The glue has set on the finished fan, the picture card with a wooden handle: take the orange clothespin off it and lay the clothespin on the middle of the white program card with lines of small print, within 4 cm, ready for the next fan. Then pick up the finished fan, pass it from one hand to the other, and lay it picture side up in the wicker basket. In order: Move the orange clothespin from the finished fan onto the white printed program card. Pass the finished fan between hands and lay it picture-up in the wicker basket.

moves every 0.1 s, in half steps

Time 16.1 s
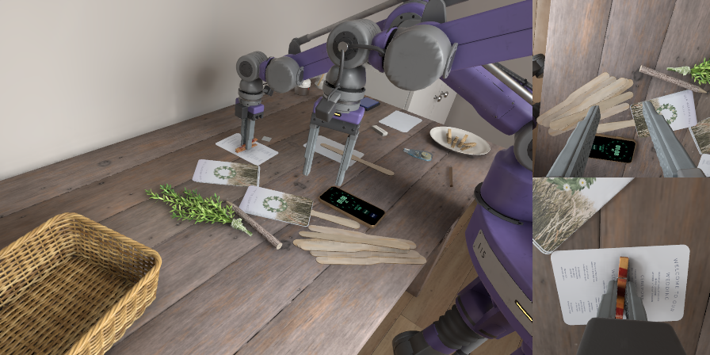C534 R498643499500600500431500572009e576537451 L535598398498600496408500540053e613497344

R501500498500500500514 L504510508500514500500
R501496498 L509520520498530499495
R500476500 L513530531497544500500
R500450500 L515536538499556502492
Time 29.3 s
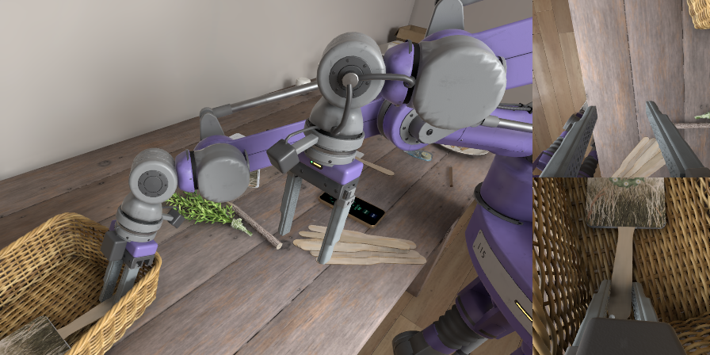C534 R446641351472592471429500571026e562559393 L520593346495600494428500570061e617493329

R500500500500500500512
hold
hold
hold
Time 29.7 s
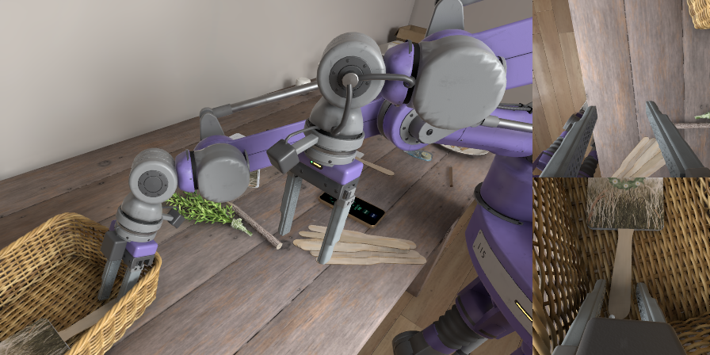C534 R446641351471591471429500571038e562559393 L520593346495600494428500570061e617493329

R500496500
R500476500
R503452500
R504424501
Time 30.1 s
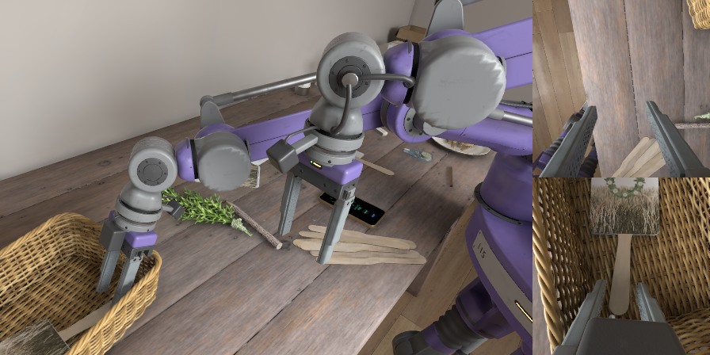C534 R446634351472592471429500571038e562556393 L520593346495600494428500570061e617493329

R504406501
R504396501
R509394502500500500509
R529402506
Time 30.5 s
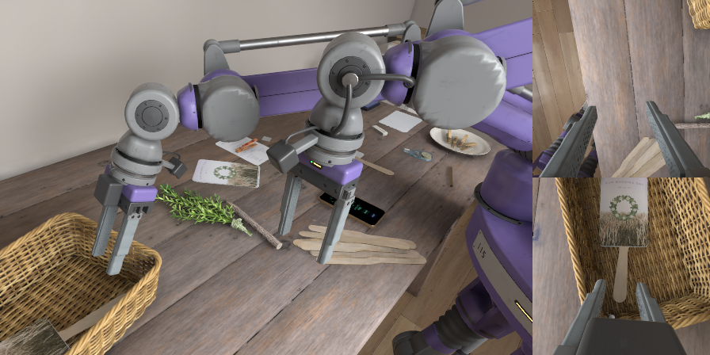C534 R448611351472592472429500571038e565544394 L520593346495600494428500570061e617493329

R551416511500500500518
R564436514
R564454517500500500505
R551470514
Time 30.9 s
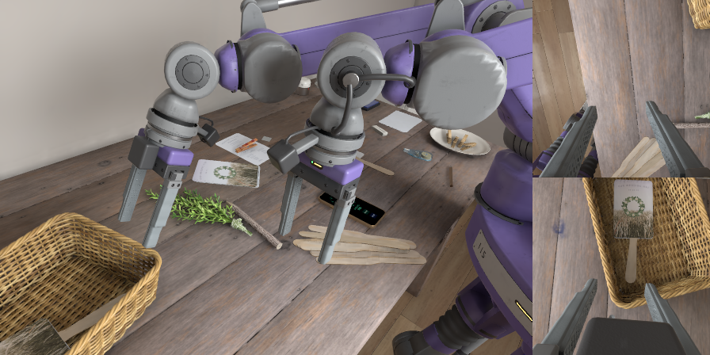C534 R461599354471591472429500571059e576522397 L520593346495600494428500570061e617493329

R536480509
R519490505
hold
hold
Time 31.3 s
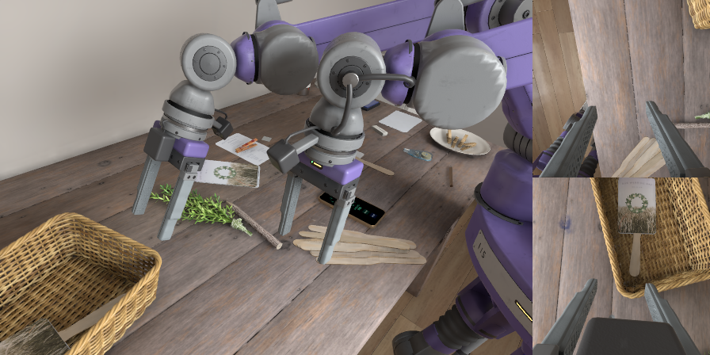C534 R464597355471592472429500571059e581517398 L520593346495600494428500570061e617493329

R498500499
hold
hold
hold
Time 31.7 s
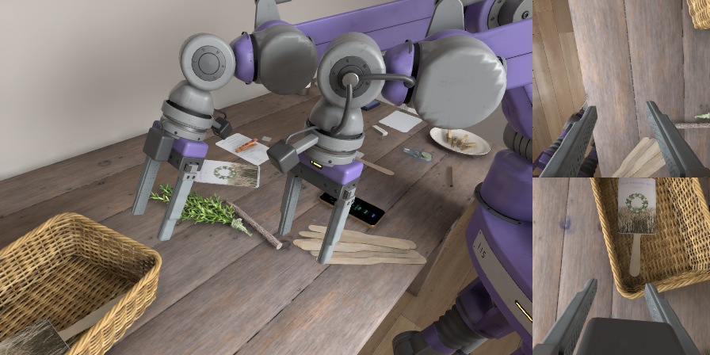C534 R464597355472592472429500571059e580517398 L520593346495600494428500570061e617493329

hold
hold
hold
hold
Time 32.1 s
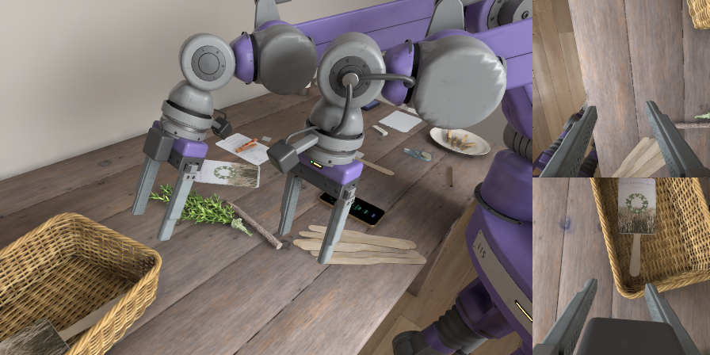C534 R464597355472592472429500571059e580517398 L520593346495600494428500570061e617493329

hold
hold
hold
hold
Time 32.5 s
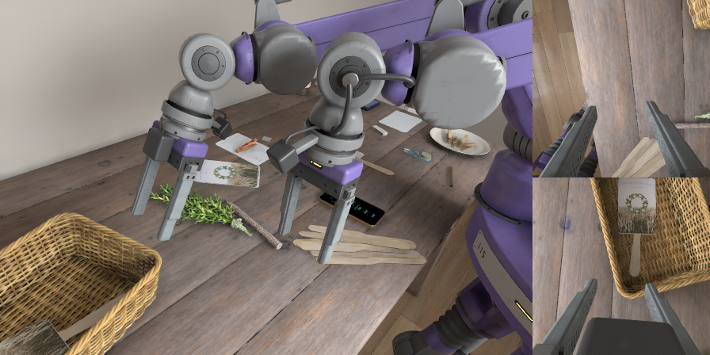C534 R464597355472592472429500571059e580517398 L520593346495600494428500570061e617493329

hold
hold
hold
hold
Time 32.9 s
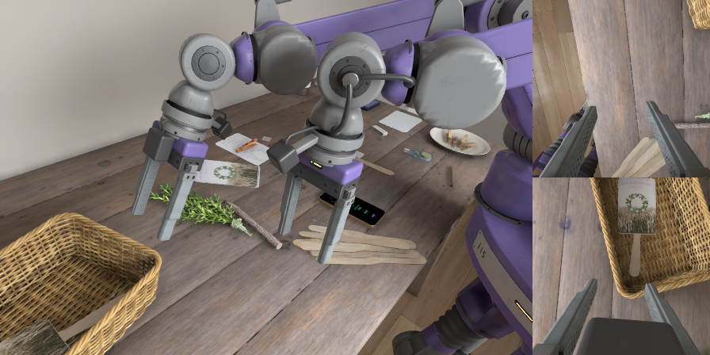C534 R464597355472592472429500571059e580517398 L520593346495600494428500570061e617493329

done
